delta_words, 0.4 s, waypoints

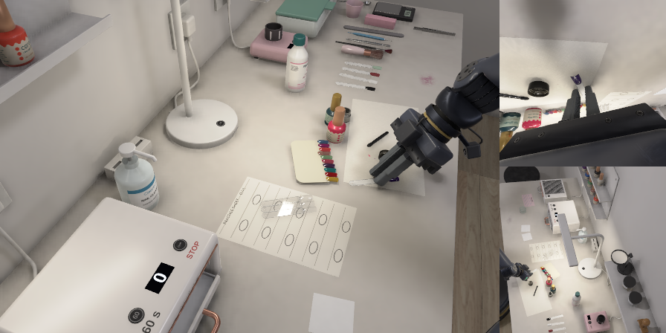R 245 534 520, -57 82 -9, 14 -1 -99, 12. Camera 551, 0 70 71, 100 0 0

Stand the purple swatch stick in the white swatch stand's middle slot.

R up 16 tipaway 0 close 1
